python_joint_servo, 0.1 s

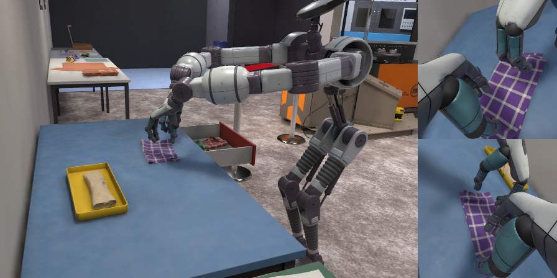R joints 110 32 -91 85 78 -51 12, 845 -11 940, -3 -3 -100, 72 70 -4, 57, tips 21 19 153, 30 97 155, 6 97 154. L joints 115 32 -100 69 101 -46 -12, 922 120 934, -5 2 -100, -71 70 4, 57, tips 21 -20 153, 30 -97 155, 6 -97 154. Torso joints 450. Base. Camera 1294 1514 1433, -36 -87 -33, -93 37 4
right.servo_j([1.923, 0.553, -1.593, 1.483, 1.363, -0.892, 0.212])
right.gripper.move(0.057)
right.move_thumb(0.021, 0.019, 0.153)
right.move_index(0.030, 0.097, 0.155)
right.move_middle(0.006, 0.097, 0.154)
left.servo_j([2.007, 0.567, -1.745, 1.198, 1.760, -0.802, -0.207])
left.gripper.move(0.057)
left.move_thumb(0.021, -0.020, 0.153)
left.move_index(0.030, -0.097, 0.155)
left.move_middle(0.006, -0.097, 0.154)
torso.move(0.450)
base.move(0.000, 0.000, 0.000)

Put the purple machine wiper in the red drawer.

right.servo_j([1.903, 0.522, -1.560, 1.408, 1.485, -0.897, -0.027])
right.move_thumb(0.022, 0.019, 0.153)
left.servo_j([1.966, 0.513, -1.674, 1.081, 1.847, -0.878, -0.453])
left.move_thumb(0.021, -0.019, 0.153)
